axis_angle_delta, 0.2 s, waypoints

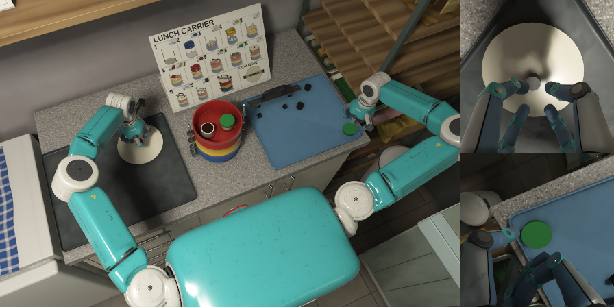R 347 -542 65, 0 0 -100, 91 42 0, 58, tips 0 -37 123, -17 0 77, 0 35 123, 10 0 102. L 576 205 67, 1 -1 -100, 4 -100 1, 31, tips 0 22 123, 23 0 123, 0 -23 123, -22 0 123. Base. Camera -93 126 1156, 40 -17 -90, -38 -93 0

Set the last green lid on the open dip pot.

right position: 0.0 0.0 -0.9; rotation: -0.15 -0.86 -0.50 0.2; gripper: 5.8; thumb: 0.0 -0.1 0.0; index: 0.0 0.0 0.1; middle: 0.0 0.0 0.0; ring: 0.2 0.0 -0.1
left position: 0.0 0.0 0.0; gripper: 3.1; thumb: 0.0 0.0 -0.1; index: 0.1 0.0 -0.1; middle: 0.0 0.0 0.0; ring: 0.0 0.0 0.0
